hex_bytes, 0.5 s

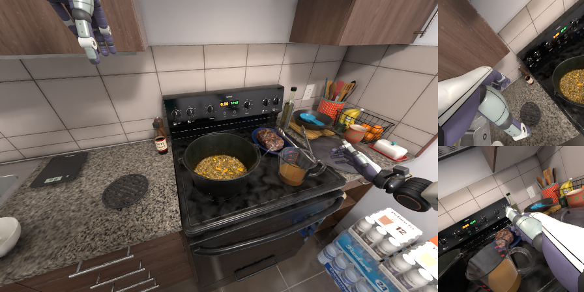R 434 397 448, -83 33 46, 42 -18 89, 0, tips 64 96 80, 24 89 110, 5 93 116, -13 87 111, -33 77 96. L -226 32 349, 0 100 0, 31 0 -95, 93, tips 15 10 122, 21 -103 119, 4 -105 123, -13 -106 119, -28 -102 98. Camera 1476, 0 60 80, 100 0 0

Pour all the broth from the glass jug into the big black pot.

48B8D77C47E0B8C9F8FFF8008008008008008008008008008008008008008008007F47F27F88018007FC000800800800800800800800800800800800800800800800
